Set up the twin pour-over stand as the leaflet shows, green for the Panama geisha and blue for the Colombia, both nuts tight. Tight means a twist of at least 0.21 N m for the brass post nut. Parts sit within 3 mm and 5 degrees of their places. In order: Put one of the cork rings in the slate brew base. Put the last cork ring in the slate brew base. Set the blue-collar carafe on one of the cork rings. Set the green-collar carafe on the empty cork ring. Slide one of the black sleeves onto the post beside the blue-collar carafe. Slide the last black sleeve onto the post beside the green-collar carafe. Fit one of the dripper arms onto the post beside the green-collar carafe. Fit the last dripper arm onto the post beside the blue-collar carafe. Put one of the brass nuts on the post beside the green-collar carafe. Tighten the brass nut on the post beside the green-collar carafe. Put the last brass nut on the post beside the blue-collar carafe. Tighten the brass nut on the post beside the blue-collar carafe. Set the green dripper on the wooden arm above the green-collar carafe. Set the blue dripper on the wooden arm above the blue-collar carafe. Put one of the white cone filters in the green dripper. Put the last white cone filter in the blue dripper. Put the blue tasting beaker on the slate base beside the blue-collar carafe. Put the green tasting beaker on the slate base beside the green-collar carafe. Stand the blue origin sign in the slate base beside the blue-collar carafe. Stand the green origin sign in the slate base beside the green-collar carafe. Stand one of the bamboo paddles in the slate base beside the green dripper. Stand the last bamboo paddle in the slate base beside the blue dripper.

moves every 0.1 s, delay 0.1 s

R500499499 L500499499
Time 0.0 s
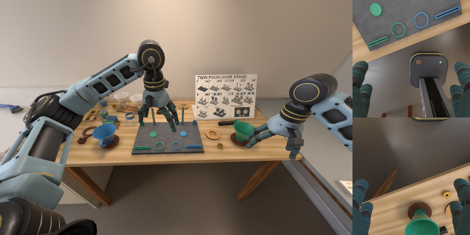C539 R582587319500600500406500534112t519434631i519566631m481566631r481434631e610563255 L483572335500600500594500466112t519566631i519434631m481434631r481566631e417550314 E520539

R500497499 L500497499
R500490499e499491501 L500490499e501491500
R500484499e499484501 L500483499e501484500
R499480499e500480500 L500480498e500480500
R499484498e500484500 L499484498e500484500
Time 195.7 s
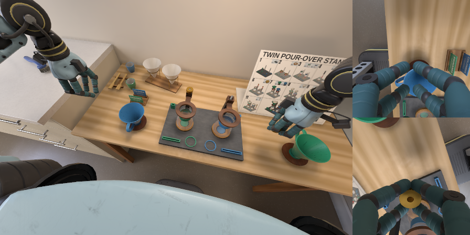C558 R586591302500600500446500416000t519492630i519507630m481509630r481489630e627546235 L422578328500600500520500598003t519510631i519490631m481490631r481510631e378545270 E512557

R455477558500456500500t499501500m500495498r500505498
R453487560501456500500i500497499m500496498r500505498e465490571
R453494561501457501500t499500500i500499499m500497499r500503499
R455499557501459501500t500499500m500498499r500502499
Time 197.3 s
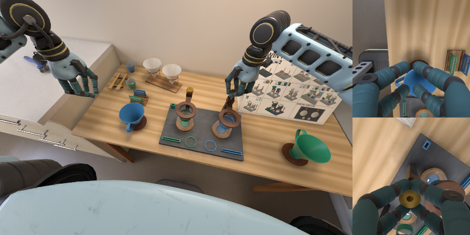C558 R558589339500600500535500406000t519492630i519506630m481507629r481491630e603544278 L422578328500600500520500598003t519510631i519490631m481490631r481510631e378545269 E512557

Rt499500500i500500499m500499500r500501499
R501499498t499499500i500501500m500501500r500500499
R502499498i500501500r500499500
Rt500499500i500501500m500501500
Rt500501500i500499500m500498500r500501500
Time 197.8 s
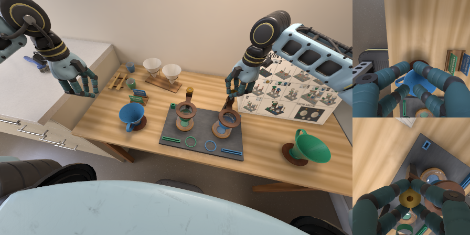C558 R558589338500600500535500406000t519491630i519507630m481508630r481490630e604544277 L422578328500600500520500598003t519510631i519490631m481490631r481510631e378545269 E512557

Rt500503499i500496498m500495498r500505498
Rt500504498i500494497m500493497r500506497
Rt500504499i500495498m500494498r500506498
Rt500503499i500497499m500496499r500504499
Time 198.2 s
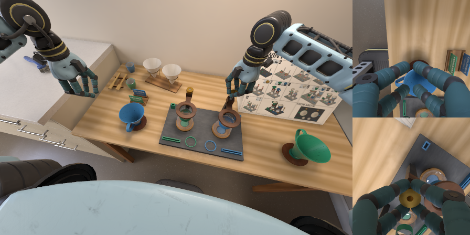C558 R558589338500600500535500406000t519491630i519507630m481507630r481491630e604544277 L422578328500600500520500598003t519510631i519490631m481490631r481510631e378545269 E512557

hold
R500500497m500498499r500503499
R500500497501500500500t499501500i500499500m500499500r500502500
R500502497t499500500i500500499m500501500r500501500
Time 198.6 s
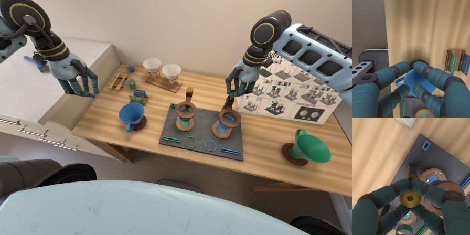C558 R558589338500600500535500406000t519492630i519507630m481507630r481491630e604544277 L422578328500600500520500598003t519510631i519490631m481490631r481510631e378545269 E512557

R501503498i500501500r500500501
R501505499t500499500m500501500
R501506499m500501500r500499500
R501507499i500501501
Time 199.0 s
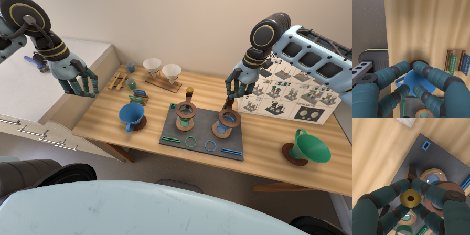C558 R558590338500600500535500406000t519491630i519508630m481508630r481491631e604544277 L422578328500600500520500598003t519510631i519490631m481490631r481510631e378545269 E512557

R500507498r500499500
R500506498
R500505498t500501500i500499500m500499500r500501500
hold
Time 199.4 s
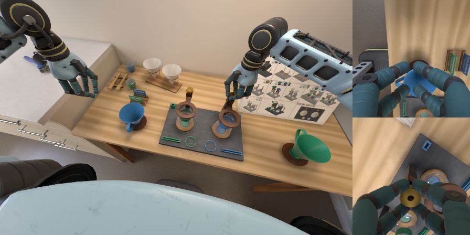C558 R558592338500600500535500406002t519490630i519509631m481509630r481490631e604545277 L422578328500600500520500598003t519510631i519490631m481490631r481510631e378545269 E512557

Rr500502499
hold
Rt499500500r500501500
Ri500501500m500501500r500499500
hold
R500500499500505500500
R500500499500525500500e498497502
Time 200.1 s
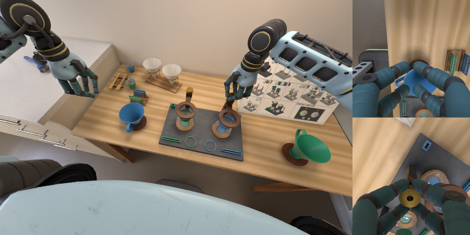C558 R558593338500600500535500406003t519490631i519509631m481508630r481489631e604545277 L421578328500600500520500598003t519510631i519490631m481490631r481510631e378545269 E512557

R500500499500547500500
R500500499500564500500t500501500i500499500m500499500r500501500
R500500498500572500500t500502499i500498499m500498499r500502499e498498502
R500500498500575500500
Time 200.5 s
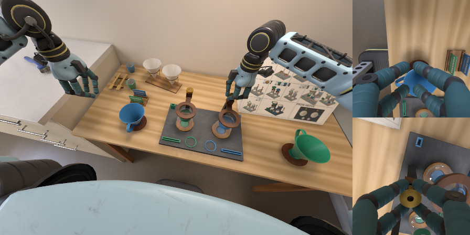C558 R558594338500600500488500401003t519490631i519509631m481509630r481489631e604545277 L422579328500600500520500598003t519510631i519490631m481490631r481510631e378545269 E512557

R501500499500577500500
R501500499500577500500m500499500e499497500
R501500498500577500500t500502499i500498499m500497499r500503499
R501500498500577500500t500503499i500497499m500496499r500504499
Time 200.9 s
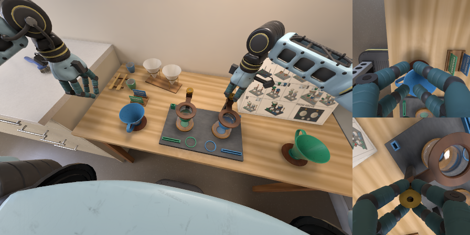C558 R558594338500600500426500433002t519490630i519508630m481509630r481490630e604545277 L422579328500600500520500598003t519510631i519490631m481490631r481510631e378545269 E512557

R501499498500577500500i500496498
R501499498500578500500t500503499m500495498r500505498
R501499498500578500500i500497499m500496499r500504499e499499501
R501500498500577500500i500498500m500497499r500503499
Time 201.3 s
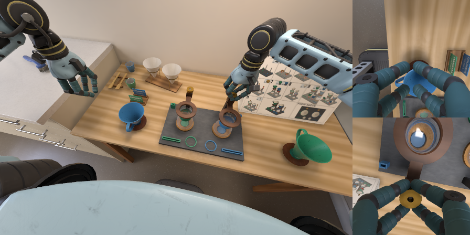C558 R558593338501600500402501519000t519492630i519507629m481508630r481491630e604544277 L422577327500600500520501598003t519510631i519490631m481490631r481510631e378545269 E512557

R501500497500577500500t500501500i500499500m500498499r500502499
R501500497500577501500i500499500m500498499r500501500e500497500
R501500497500577501500t500499500i500501500m500499499r500499500
R501500498500577500500
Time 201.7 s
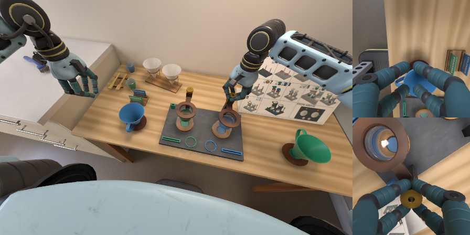C558 R558593338500600499439501579000t519492630i519507630m481509631r481491630e604544277 L421578327500600500520500598003t519510631i519490631m481490631r481510631e378545269 E512557

R501500498500577500500t500499501m500499500
R500500498500577500500
R500500498501578500500t500502500i500497499m500495499r500502500e500498500
R501500498501578500500t500502499m500495498
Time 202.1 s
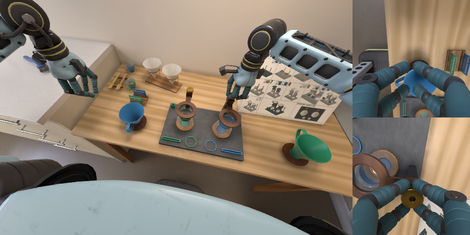C558 R558593338500600499517501599002t519491631i519509630m481510631r481491630e604543277 L422578328500600500520500598003t519510631i519490631m481490631r481510631e378545269 E512557

R501500498500577500500t500501500i500498500m500497499r500501500
R501500498500577500500t500499500i500499500m500498499e499497501
R501500498500577500500r500499500
R501500498500577500500i500501500m500499499
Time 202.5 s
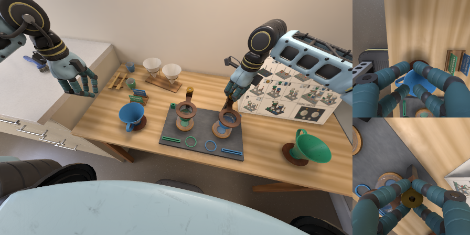C558 R558593338500600500589500546001t519491631i519508630m481510631r481491630e604542276 L422578328500600500520500598003t519510631i519490631m481490631r481510631e378545269 E512557

R501500498500576500500m500499500
R501500497500569500500t500499500r500499500e499498501
R501500497500558500500
R501500497500539500500
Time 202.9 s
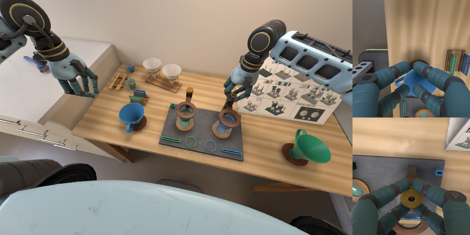C558 R558594338500600500597500477002t519491631i519508630m481509631r481490630e604543276 L421578328500600500520500598003t519510631i519490631m481490631r481510631e378545269 E512557

hold
Rt500501500i500500501m500499499r500502500
R500499498i500499500m500498499
Rt499502500
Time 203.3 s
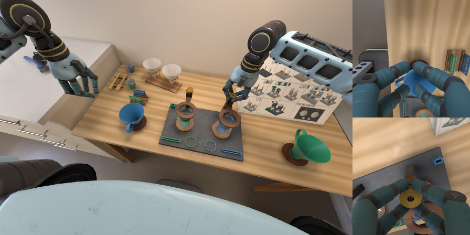C558 R558594338500600500584500446002t519490631i519508630m481509631r481490631e604542276 L421578327500600500520500598003t519510631i519490631m481490631r481510631e378545269 E512557

hold
R500499498500500500500t500501500m500499500
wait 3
Ri500501500m500500499
R500500498500497500500t499499500i500502501m500502500r500499500
R500500498500490499500t499496500i500506501m500505500r500496500
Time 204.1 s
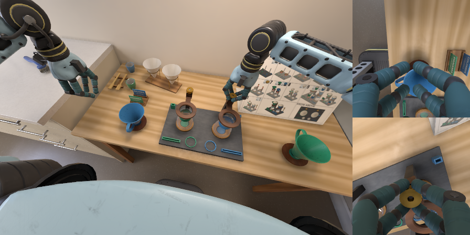C558 R558594338500600500583500445002t519490631i519508630m481508630r481490631e604542276 L421578328500600500520500598003t519510631i519490631m481490631r481510631e378545269 E512557

R500500498500479500500t499494500i500508501m500507501r500494500
R500500498500461500500t500494500i500508501m500507501r500494500
R500499498500444500500t500495500i500507500
R500499498500431500500t500496500i500503500e500502500
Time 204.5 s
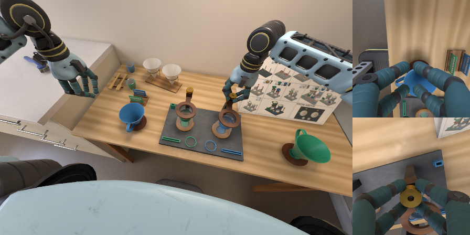C558 R558594338500600500592500460013t518485631i519514631m481514631r481486631e604542277 L421578328500600500520500598003t519510631i519490631m481490631r481510631e378545269 E512557

R501499499500426500500t500499500i500501500m500501500 L501499499
R501499499500424501500
R501499499500423501500e500501500
R501500499500423501500t500501500
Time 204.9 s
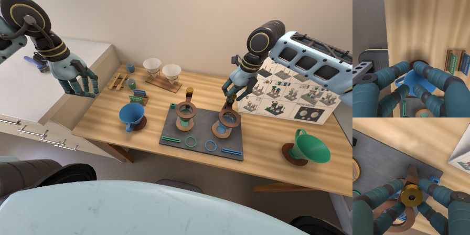C558 R558594338500600500594500534019t518482631i519517631m481516631r481483631e604543277 L422578328500600500520500598003t519510631i519490631m481490631r481510631e378545269 E512557

R500500499500423500500
R500500499500423500500e498500502
R500499499500423500500
R501499499500423501500
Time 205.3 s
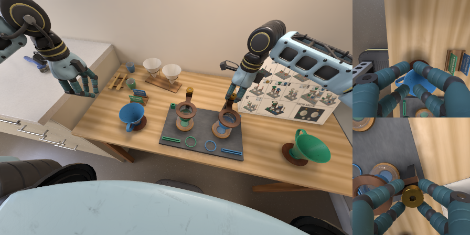C558 R558594338500600500539500592018t518483631i519517631m481516631r481483631e604544277 L422578328500600500520500598003t519510631i519490631m481490631r481510631e378545269 E512557

R501499498500423501500
R501500498500423500500e499501501
R500500498500423500500
R500499499500423500500
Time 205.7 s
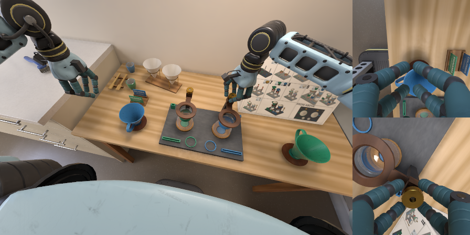C558 R558594338499600500459500591018t518483631i519517631m481516631r481483631e604544277 L422578328500600500520500598003t519510631i519490631m481490631r481510631e378545269 E512557

R500499499500423500500
R501499499500423500500e498500502
R501500499500423500500
R501500499500423500500
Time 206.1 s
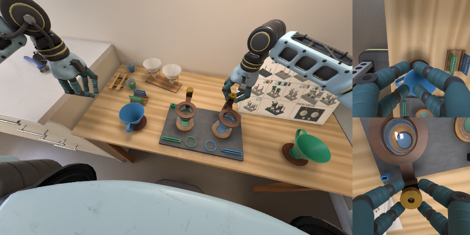C558 R558593338500600500405500531018t518483631i519517631m481516631r481483631e604545277 L422578328500600500520500598003t519510631i519490631m481490631r481510631e378545269 E512557

R500499499500423500500e498500502
R500499498500423500500
R500499498500423500500
R500500498500423500500
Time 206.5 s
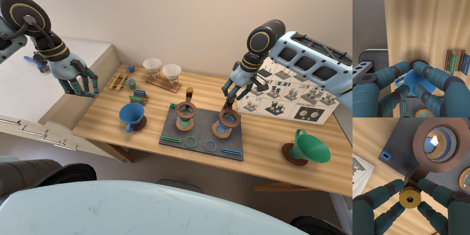C558 R558594338500600499418500443018t518483631i519517631m481516631r481483631e604545277 L422578328500600500520500598003t519510631i519490631m481490631r481510631e378545269 E512557

R501500499500423500500e499501501
R500500499500423500500
R501499499500424500500
R500499498500431500500e499499501
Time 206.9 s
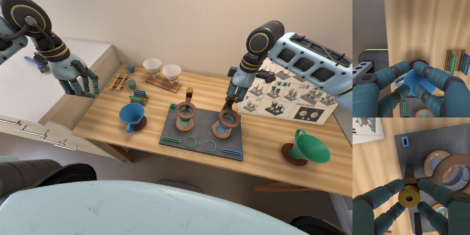C558 R558594338501600499476500403018t518483631i519517631m481516631r481483631e604546277 L422579328500600500520500598003t519510631i519490631m481490631r481510631e378545269 E512557

R501499498500442501500
R501499499500461501500
hold
R500500499501491500500
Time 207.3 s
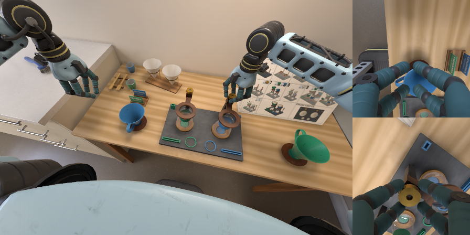C558 R558594338500600499541499409018t519483631i519517631m481516631r481483631e604546277 L422579328500600500520500598003t519510631i519490631m481490631r481510631e378545269 E512557

hold
hold
hold
Rt500505500i500494500m500494500r500505500
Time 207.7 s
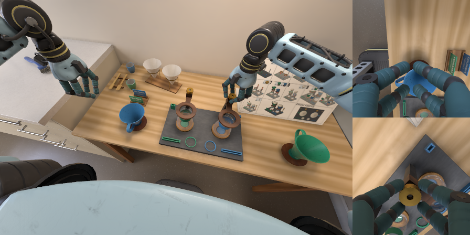C558 R558594338501600500549500413018t519483631i519517631m481516631r481483631e604546277 L422579328500600500520500598003t519510631i519490631m481490631r481510631e378545269 E512557

hold
Rt500503500
R501499498m500498500
Rt500505498i500495498m500495498r500504498
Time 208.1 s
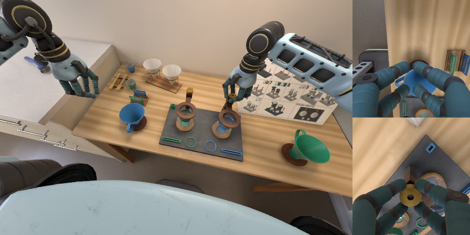C558 R558594338501600500548500413011t519485632i519512632m481511631r481488631e604546277 L422579328500600500520500598003t519510631i519490631m481490631r481510631e378545269 E512557

Rt500508497i500490496m500491496r500508497
R501499498500502500500t500510496i500488494m500488494r500511495
R501499498500509500500t500510496
R500499498500520500500t500510496r500509496
R500499498500538500500t499508497i500490496
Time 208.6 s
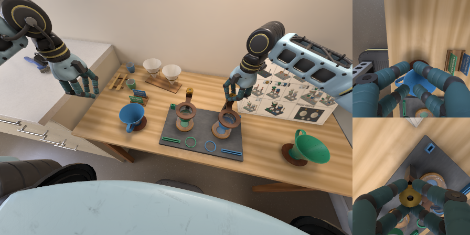C558 R558594338501600500546500411003t519489630i519508630m481505628r481492629e604546277 L422579328500600500520501598003t519510631i519490631m481490631r481510631e377545269 E512557

R500499498500556500500e499498500
R500499498500568500500t499505498m500493497
R500499498500574500500
R500499498500576500500
